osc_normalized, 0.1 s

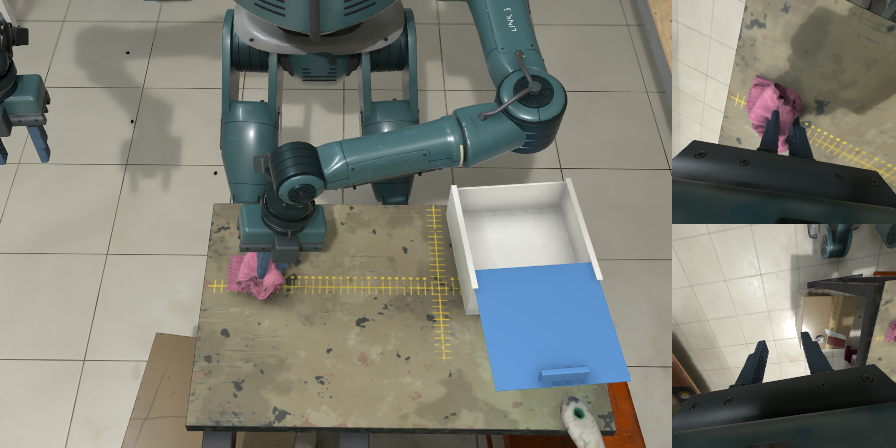R 343 -395 161, 1 -1 -100, -7 100 -1, 46. L 443 -64 24, 3 -22 -97, -16 96 -22, 13. Base. Camera 1075 28 994, -59 0 -81, 0 100 0

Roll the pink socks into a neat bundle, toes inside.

[0.000, 0.000, 0.000, 0.000, 0.000, 0.000, 0.16, -0.001, 0.069, 0.024, 0.025, 0.012, -0.014, 0.87, 0.000, 0.000, 0.000]
